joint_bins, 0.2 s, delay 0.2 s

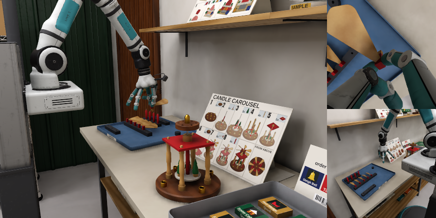R joints -14 21 124 -9 29 -155, 515 94 206, 15 -4 -99, -99 5 -15, 158, tips 0 28 99, 11 -3 146, 69 94 130, -69 95 129, -13 -3 147. Torso joints 816. Base. Camera -14 -1262 506, 39 89 -22, 91 -41 -2

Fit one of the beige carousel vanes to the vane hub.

148 104 140 133 129 123 255 128 128 128 128 128 128 128 128 128 128 128 128 128 128 128 128 128 128 128
